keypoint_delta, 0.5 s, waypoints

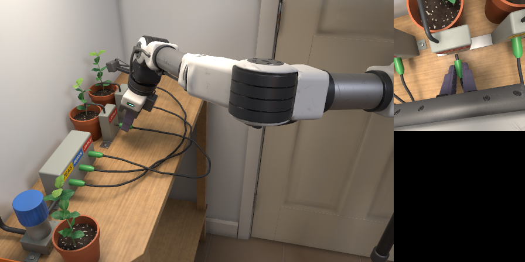R -180 578 793, -37 93 6, 21 2 98, 13. Camera 626, 0 60 80, 100 0 0

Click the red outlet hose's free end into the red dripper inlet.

R488501502500499515495498490
